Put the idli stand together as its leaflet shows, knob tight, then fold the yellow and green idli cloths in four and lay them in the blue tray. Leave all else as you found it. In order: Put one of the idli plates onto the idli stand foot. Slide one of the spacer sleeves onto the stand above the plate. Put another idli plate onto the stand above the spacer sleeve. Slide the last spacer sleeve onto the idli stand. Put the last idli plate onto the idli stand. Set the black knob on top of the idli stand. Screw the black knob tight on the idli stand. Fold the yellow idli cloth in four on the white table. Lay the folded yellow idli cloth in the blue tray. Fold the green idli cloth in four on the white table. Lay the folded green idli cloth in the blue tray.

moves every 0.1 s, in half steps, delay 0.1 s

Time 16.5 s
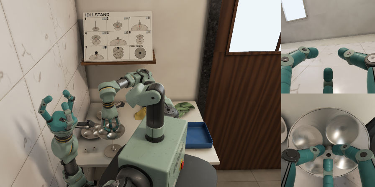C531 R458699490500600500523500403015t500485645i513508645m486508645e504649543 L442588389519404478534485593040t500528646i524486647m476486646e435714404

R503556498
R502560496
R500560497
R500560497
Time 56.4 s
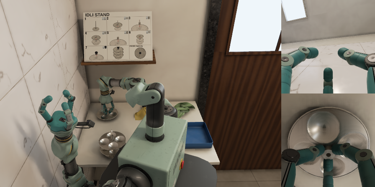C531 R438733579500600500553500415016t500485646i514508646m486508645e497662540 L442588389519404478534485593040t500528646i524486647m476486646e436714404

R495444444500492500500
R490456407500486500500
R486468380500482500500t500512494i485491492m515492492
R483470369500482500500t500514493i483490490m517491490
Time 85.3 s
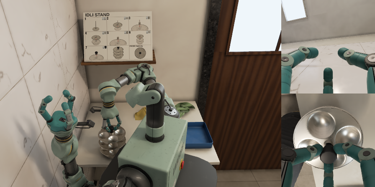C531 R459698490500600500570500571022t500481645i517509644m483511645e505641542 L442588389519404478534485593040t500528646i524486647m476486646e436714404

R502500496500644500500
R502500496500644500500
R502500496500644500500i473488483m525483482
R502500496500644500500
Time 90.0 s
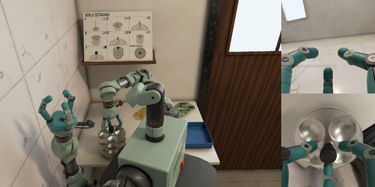C531 R459697490500600500548500412042t500471646i525515646m475515647e503649542 L442588389519404478534485593040t500528646i524486647m476486646e436714404

R500496497500362500500
R500498497500362500500
R500498497500362500500
R502498499500362500500
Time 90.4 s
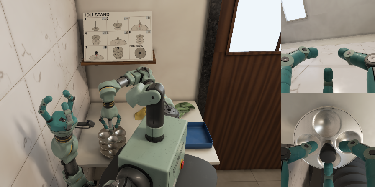C531 R459697490500600500596500472042t500471646i525515646m475515647e504645542 L442588389519404478534485593040t500528646i524486647m476486646e436714404

R502496496500362500500
R503496498500362500500
R502496496500362500500e502478496
R500498497500362500500
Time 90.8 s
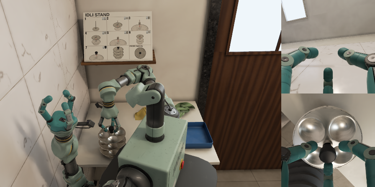C531 R459697490500600500587500549042t500471646i525515646m475515647e505642542 L442588389519404478534485593040t500528646i524486647m476486646e436714404

R500498497500362500500
R500498497500362500500
R502496499500362500500
R500496497500362500500
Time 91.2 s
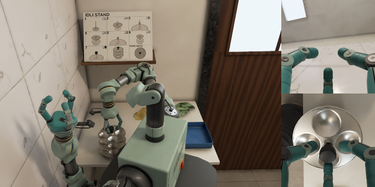C531 R459697490500600500527500596042t500471646i525515646m475515647e505639542 L442588389519404478534485593040t500528646i524486647m476486646e436714404

R502496499500362500500
R502498496500360500500
R502498496500360500500e502480496
R502498496500362500500
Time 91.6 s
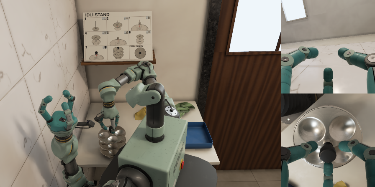C531 R459697490500600500450500587042t500471646i525515646m475515647e506636541 L442588389519404478534485593040t500528646i524486647m476486646e436714404

R500496497500362500500
R502496499500370500500
R502496499500390500500
R502498499500420500500
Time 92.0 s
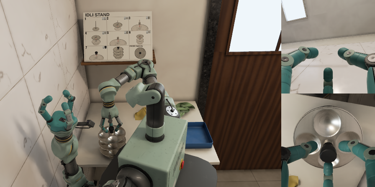C531 R459697490500600500404500527042t500471646i525515646m475515647e507633541 L442588389519404478534485593040t500528646i524486647m476486646e436714404

R500498497500454500500
hold
hold
hold
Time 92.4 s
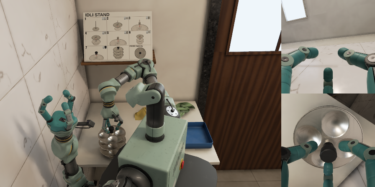C531 R459697490500600500400500500042t500471646i525515646m475515647e507632540 L442588389519404478534485593040t500528646i524486647m476486646e436714404

hold
R502498496t500504501i497498501m504497500
R502498493t500508501i493496501m508495500
Rt500512500i490494500m510494500
Rt500507498i491495497m508495497
Rt500513493i482490490m518490490
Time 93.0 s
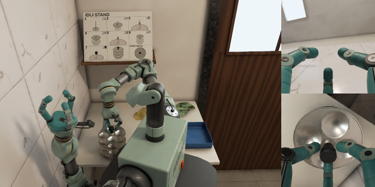C531 R459697489500600500400500500028t500478647i520511647m481511647e507632540 L442588389519404478534485593040t500528646i524486647m476486646e436714404

Rt500514492i482490489m520488488
R502498496t500515493i482490490m521488488
R502500496500502500500i482490489
R502502496500520500500t500515493m522488487
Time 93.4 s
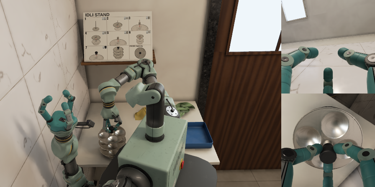C531 R459698489500600500400500500023t500481646i517510646m482510646e506632540 L442588389519404478534485593040t500528646i524486647m476486646e436714404

R502502496500546500500t500516492i480489488m523487486
R502500496500584500500t500518491i477488486m526485484
R502500496500614500500t500520489i475486484m528483481
R502500496500634500500t500521489i474486483m529483480e497512502
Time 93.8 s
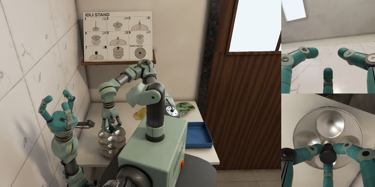C531 R459698489500600500404500529023t500481645i517509645m483510646e506633541 L442588389519404478534485593040t500528646i524486647m476486646e436714404

R503500498500642500500
R503500498500646500500m529482480
R503500498500646500500
R503500498500644500500
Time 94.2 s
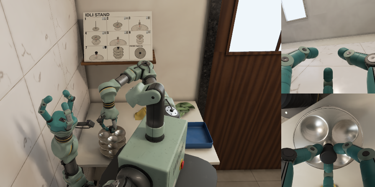C531 R459698489500600500454500589023t500481645i517509645m483511646e506635541 L442588389519404478534485593040t500528646i524486647m476486646e436714404

R503500498500644500500
R502500496500644500500i473486482m528482480
R502500496500646500500
R502500496500644500500
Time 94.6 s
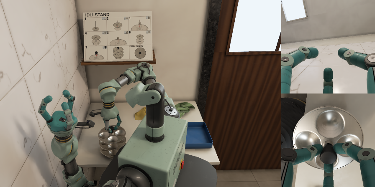C531 R459698489500600500533500594023t500481645i517509645m483511646e505639542 L442588389519404478534485593040t500528646i524486647m476486646e436714404

R502500496500644500500
R502500496500644500500i472487482m527481480e497518502
R502500496500644500500
R502500496500644500500
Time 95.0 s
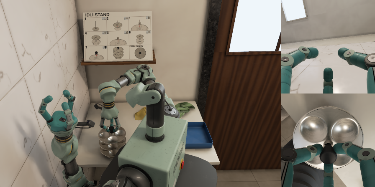C531 R459698489500600500595500530023t500481645i517509645m483510646e505642542 L442588389519404478534485593040t500528646i524486647m476486646e436714404

R502500496500644500500
R500500497501644502500
R500500497501644502500
R500500497500644500500
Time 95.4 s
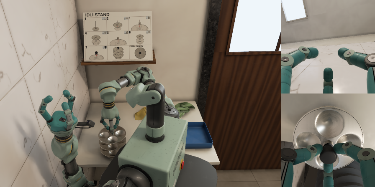C531 R459698489500600500592500460023t500481645i517509645m483510646e504645542 L442588389519404478534485593040t500528646i524486647m476486646e436714404

R500500497500644500500
R499500496500644500500
R499500496500644500500i472488483
R499500496500644500500
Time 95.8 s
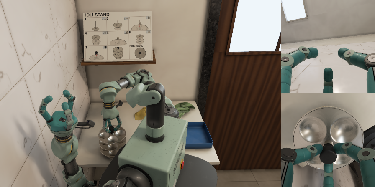C531 R459698489500600500533500406023t500481645i517509645m483510646e503649542 L442588389519404478534485593040t500528646i524486647m476486646e436714404

R499500498500644500500
R499500498500644500500
R499500498500640500500
R499500498500618500500
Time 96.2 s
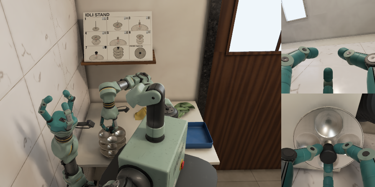C531 R459698489500600500454500411023t500481645i517509645m483510646e502654542 L442588389519404478534485593040t500528646i524486647m476486646e436714404

R499498498500590500500e494512499
R499498498502554499500
hold
Rm528480479
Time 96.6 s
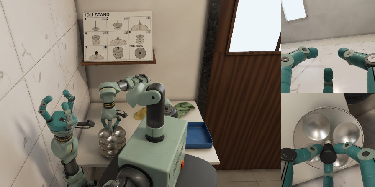C531 R459698489500600500417500444023t500481645i517509645m483510646e501657542 L442588389519404478534485593040t500528646i524486647m476486646e436714404

R502498499
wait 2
Rt500511495i485494492m515489491
Rt500499500i499500500m501500500
Rt500499500i501501500m499501500
Rt500498500i502501500m498501500
Rt500497500i502501500m498501500
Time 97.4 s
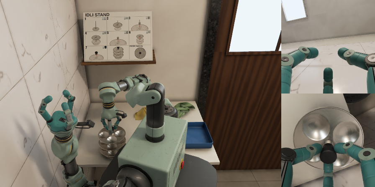C531 R459698489500600500416500445027t500479646i519511646m481511646e501656542 L442588389519404478534485593040t500528646i524486647m476486646e436714404

Rt500498500
hold
R502498496
R502496496501494502500t500496500i504502500m495502500
R502494496501482502500t500495500i504503500
R500492497500466500500t500495501i504503501m496502500
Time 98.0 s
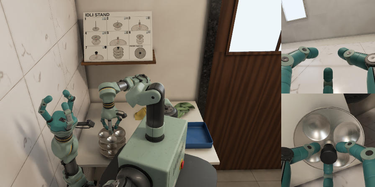C531 R459698489500600500417500444035t500475646i522512646m478513646e501657542 L442588389519404478534485593040t500528646i524486647m476486646e436714404

R500494497500452500500
R500496497500432500500
R500496497500406500500t500499500
R502496496500386500500
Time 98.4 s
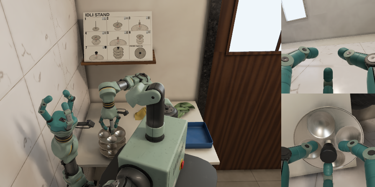C531 R459698489500600500437500422042t500471647i525515647m475514646e501655542 L442588389519404478534485593040t500528646i524486647m476486646e436714404

R502496496500374500500
R500498497500370500500
R500498497500370500500
R500498497500370500500
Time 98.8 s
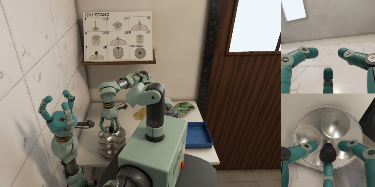C531 R459698489500600500503500400042t500470646i525515647m475514646e502651542 L442588389519404478534485593040t500528646i524486647m476486646e436714404

R500496497500370500500
R502496499500370500500
R503496498500370500500
R502498499500370500500
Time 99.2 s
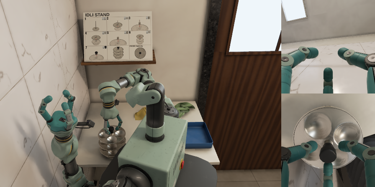C531 R459698489500600500576500435042t500470646i525515647m475514646e503647542 L442588389519404478534485593040t500528646i524486647m476486646e436714404

R502498496500370500500
R500498497500370500500
R500498497500370500500
R500496497500370500500
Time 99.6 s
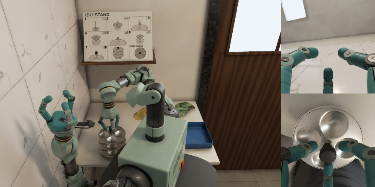C531 R459698489500600500600500495042t500470646i525515647m475514646e504644542 L442588389519404478534485593040t500528646i524486647m476486646e436714404

R502496496500370500500
R502496496500370500500
R502498496500368500500
R502498499500368500500e505476496
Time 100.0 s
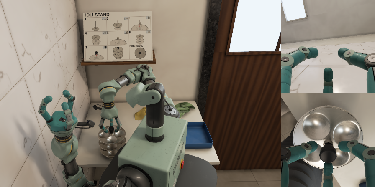C531 R459698489500600500577500564042t500470646i525515647m475514646e504641542 L442588389519404478534485593040t500528646i524486647m476486646e436714404

R502498499500370500500
R502496499500370500500
R500496497500370500500
R500496497500370500500
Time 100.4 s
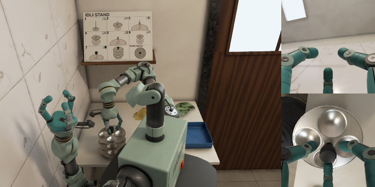C531 R459698489500600500503500600042t500470646i525515647m475514646e505637541 L442588389519404478534485593040t500528646i524486647m476486646e436714404

R500498497500370500500
R502498496500370500500
R502498496500368500500
R502496496500370500500
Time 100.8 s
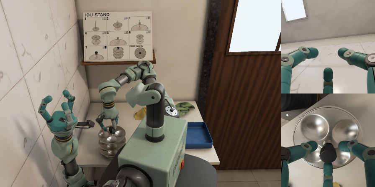C531 R459698489500600500442500581042t500470646i525515647m475514646e506635541 L442588389519404478534485593040t500528646i524486647m476486646e436714404

R500496497500370500500
R500498497500380500500
R502498499500400500500
R502498499500430500500
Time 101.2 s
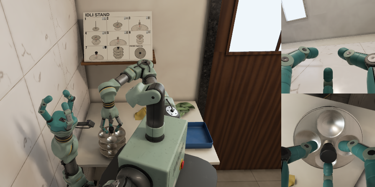C531 R459698489500600500403500522042t500470646i525515647m475514646e506633540 L442588389519404478534485593040t500528646i524486647m476486646e436714404

R502496499502462499500
R500496497
hold
hold
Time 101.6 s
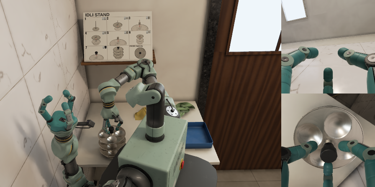C531 R459698489500600500400500499042t500470646i525515647m475514646e506632540 L442588389519404478534485593040t500528646i524486647m476486646e436714404

hold
R502498496t500505500i495497500m504498500
R502498493t500509500i492495500m508496500
Rt500509500m508496500
Rt500506498i491495496m508495497
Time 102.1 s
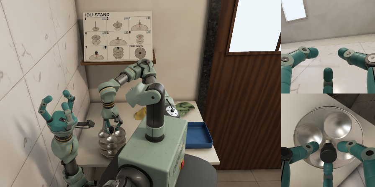C531 R459698489500600501400500499034t500475647i521512647m478513647e506632540 L442588389519404478534485593040t500528646i524486647m476486646e436714404

Rt500513494i481489490m518489490
Rt500516492i479488487m522487487
Ri480489488m521488488
Ri481489489m521489488
R503500498t500514493
R503502498500504500500
R503502498500522500500
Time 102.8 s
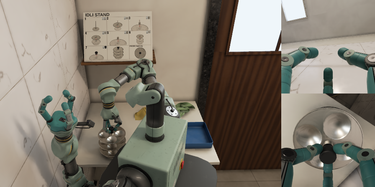C531 R459698489500600501400500499023t500481645i516509646m482510646e505632540 L442588389519404478534485593040t500528646i524486647m476486646e436714404

R500502497500548500500t500515493i479488488m522488487e498504501
R500502497500584500500t500517491i476487485m525486484
R502502496500614500500t500519490i474486483m527484483
R502502496500634500500t500520489i472486481m528483481
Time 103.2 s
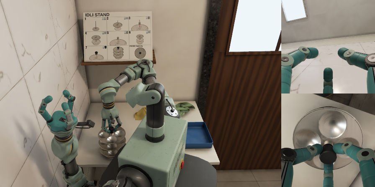C531 R459698489500600500404500529023t500481645i517509646m482511645e506633540 L442588389519404478534485593040t500528646i524486647m476486646e436714404

R503502498500642500500
R503502498500644500500
R503502498500644500500
R503502498500646500500
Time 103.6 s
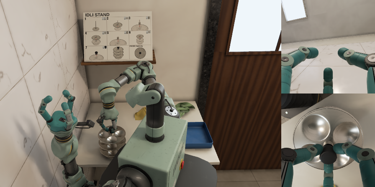C531 R459698489500600500453500588022t500481645i517509645m483511645e505636541 L442588389519404478534485593040t500528646i524486647m476486646e436714404

R503500498500646500500e496514501
R505500496500646500500
R505500496500644500500
R505502496500644500500
